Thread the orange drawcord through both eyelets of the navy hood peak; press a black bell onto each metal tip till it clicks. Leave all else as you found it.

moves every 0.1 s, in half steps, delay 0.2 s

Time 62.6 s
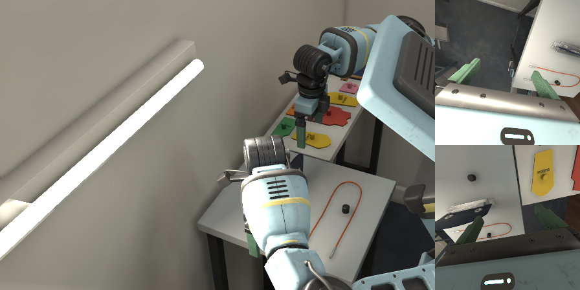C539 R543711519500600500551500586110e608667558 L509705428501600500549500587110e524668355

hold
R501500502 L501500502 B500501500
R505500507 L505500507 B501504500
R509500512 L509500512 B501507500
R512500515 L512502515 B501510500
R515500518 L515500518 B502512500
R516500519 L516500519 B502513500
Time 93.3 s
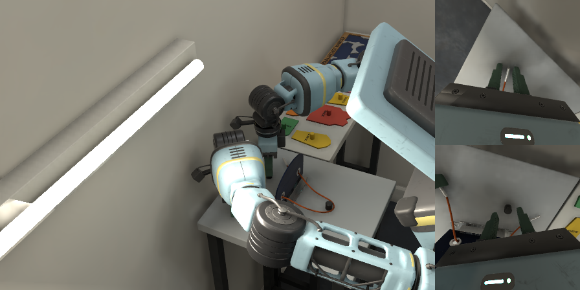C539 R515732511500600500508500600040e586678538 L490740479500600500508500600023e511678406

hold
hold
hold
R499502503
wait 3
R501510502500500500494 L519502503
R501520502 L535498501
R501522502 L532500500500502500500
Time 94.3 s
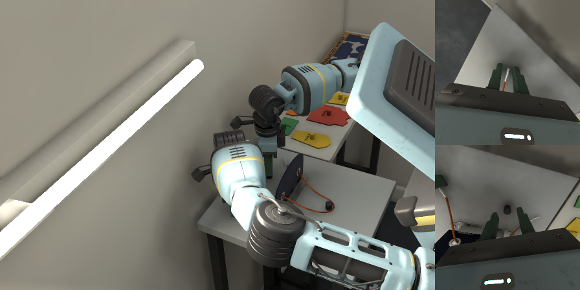C539 R514733511500600500508500600040e586679539 L492740479500600500508500600024e511678405

R500520500 L519504499500502500497
R500518500 L509504501
R500516500
hold
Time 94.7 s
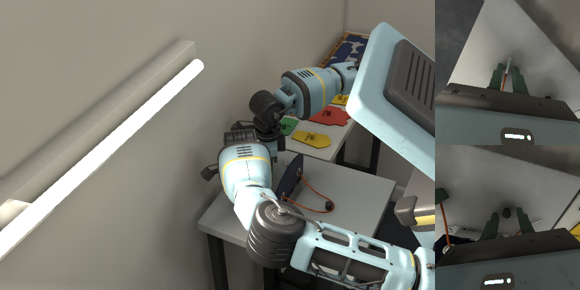C539 R515737511500600500508500600034e586681539 L496740479499600500508500600021e511677404

R500502500500500500466 L504504500500500500479
R500500500
hold
hold
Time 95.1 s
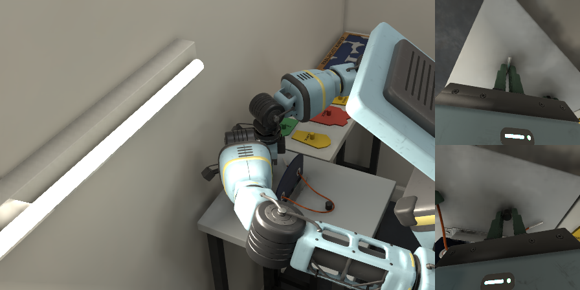C539 R515738511500600500508500600017e586682539 L496740479499600500508500600005e511677404

R500496500 L500500500499502498500
R500472500 L504474499500504500500
R503444497494500500500 L507444497503512501500
R514424486470498501500 L526420494506536504500e506456476
R523418476446496500500 L544414491507560508500e506452465
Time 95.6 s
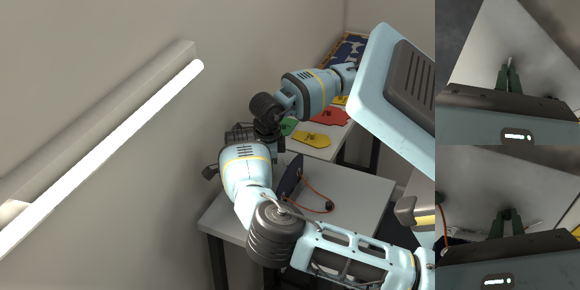C539 R515734511500600500508501600017e587679539 L497736479499600500511500599005e511675403

R527422470431494499500 L552414490508574510500e504460462
R530432467425492500500 L552416490510576509500e504466462
R532436466423492500500 L554420490510576509500e505470464
R531434469423494500500 L557422491511576511500e505474470
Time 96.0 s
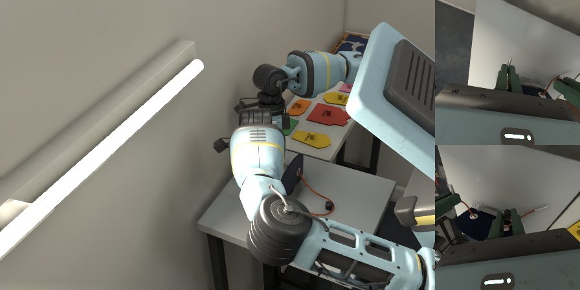C539 R520716505500588453504547588017e593683548 L508715477495599510560495580005e512665395

R532432472425494500500 L562434488511576511500e504482471
R532432472427494501500 L568452486510574509500e501490476
R527440470434494500500 L570478487507568508500e498500477
R522456470446494500500 L565498491507558508500e497506486
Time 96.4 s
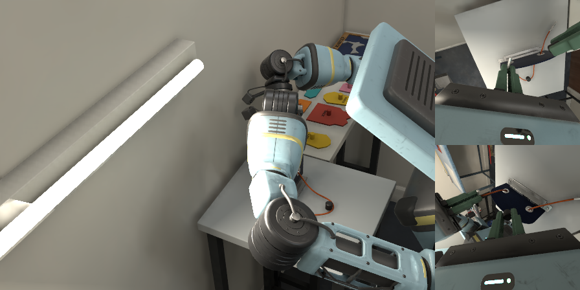C539 R526703499502556417500583556017e599694554 L519702475495598520591497541005e513661388

R515480466470498499500 L543502507506536504500
R506498465489500500500 L521498520503516501500
R502504478 L505498517
hold
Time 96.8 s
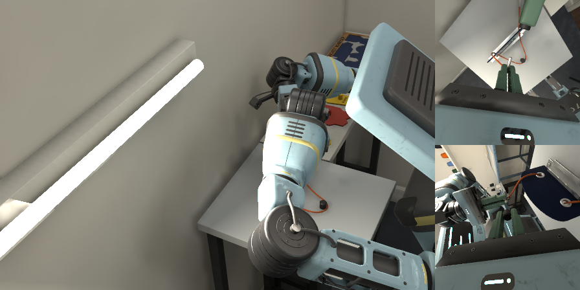C539 R531695492504527404499596527017e601703555 L531700474498597526600500506005e513662388

R500502500500500500500 L500500500500500500500
L500500500
hold
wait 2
R497506488
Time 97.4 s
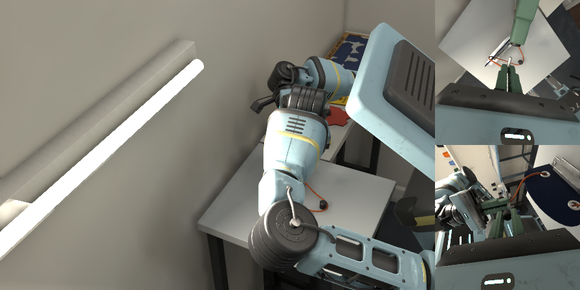C539 R531695490505526404499597526017e601703555 L531700476498597526600500505005e513662389

R496512478e494498496
R497512475
R501506480
R502506482
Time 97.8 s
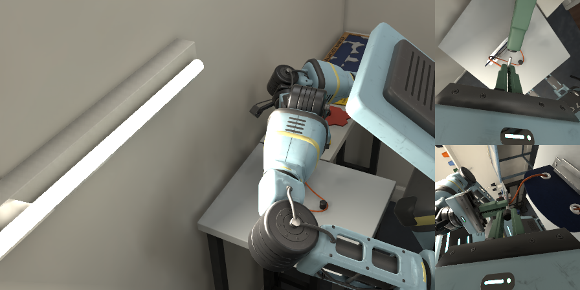C539 R530697487505526404499596526017e600703555 L531700476498597526600500505005e513662389

R500504485
hold
hold
R500500500
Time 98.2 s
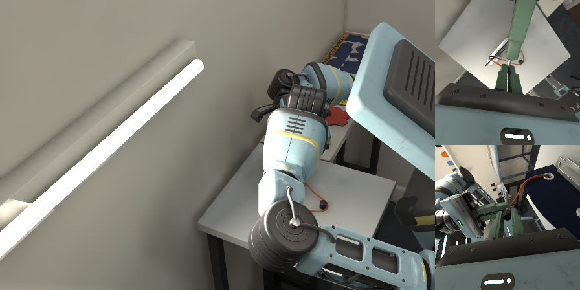C539 R530698484505526404499596526017e600704554 L531700476498597526600500505005e513662389

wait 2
R500502494 L500498504
R500504489 L500496511502500499500
R500504489 L501496513
R501504487 L501496514504502500500
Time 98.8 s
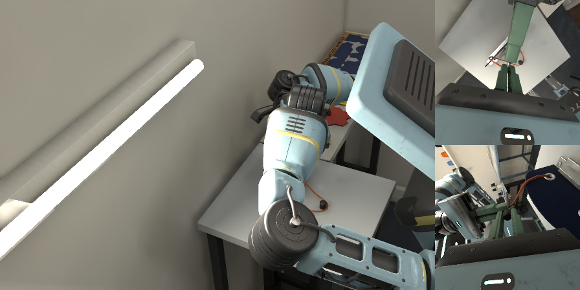C539 R530698483505526404499596526017e599704554 L531700477499597526600500505005e513662390

R502504482 L500496515
R500504478 L500494517506500500500
R501506476 L501494519508500499500
L503494518
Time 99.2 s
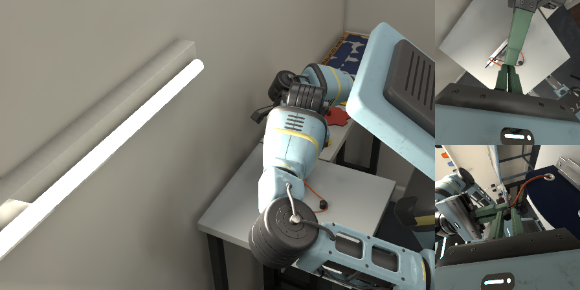C539 R530698483504526404499596526017e600704554 L531700478498597525600500505005e513662391

R502504478
L502492516
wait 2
R503504481 L504496509
R504504488 L504498505504502500500
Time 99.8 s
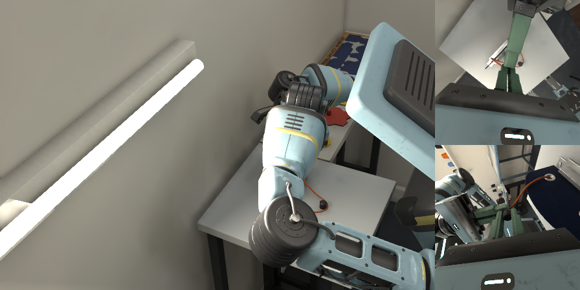C539 R530698483504526404499596526017e600704554 L531700478499597525600500505005e513662391

R501502491 L503498501
R499500498 L501498497502500499500
L501500497500500500500
R499500503 L502500495
